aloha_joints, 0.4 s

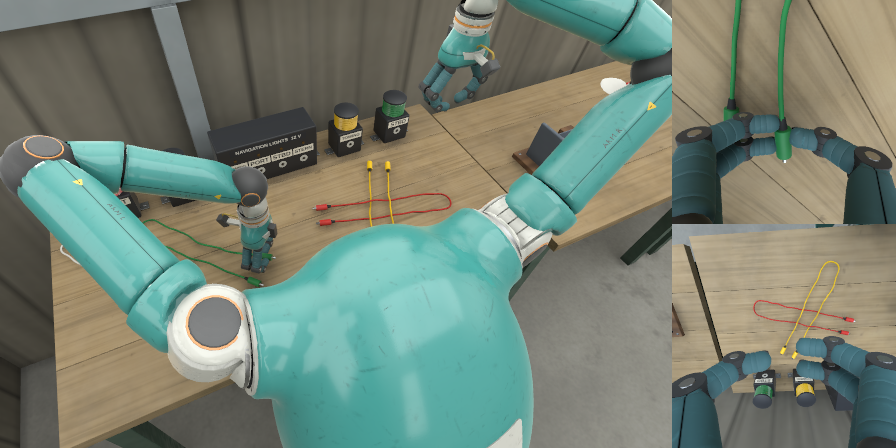R joints 29 130 30 112 139 -101 -46, 326 -294 1151, 0 0 -100, 0 100 0, 22, tips 0 -20 129, 12 19 131, -12 19 131. L joints 127 59 -106 134 -89 62 57, 346 107 842, 0 0 -100, 75 -66 0, 8, tips 0 13 128, 12 -12 130, -12 -13 130. Torso joints 405. Base. Camera -175 189 1614, 55 -28 -79, -42 -91 2
[2.217, 1.028, -1.846, 2.342, -1.557, 1.088, 1.001, 0.06, 0.000, 0.013, 0.128, 0.012, -0.012, 0.130, -0.012, -0.013, 0.130, 0.509, 2.269, 0.525, 1.947, 2.431, -1.765, -0.796, 0.17, 0.000, -0.020, 0.129, 0.012, 0.019, 0.131, -0.012, 0.019, 0.131, 0.405, 0.000, 0.000, 0.000]

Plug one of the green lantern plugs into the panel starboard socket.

[2.305, 0.991, -1.820, 2.230, -1.398, 1.098, 1.495, 0.00, 0.000, 0.005, 0.123, 0.012, -0.004, 0.126, -0.012, -0.004, 0.126, 0.509, 2.269, 0.525, 1.946, 2.431, -1.766, -0.797, 0.17, 0.000, -0.020, 0.129, 0.012, 0.019, 0.130, -0.012, 0.019, 0.130, 0.405, 0.000, 0.000, 0.000]
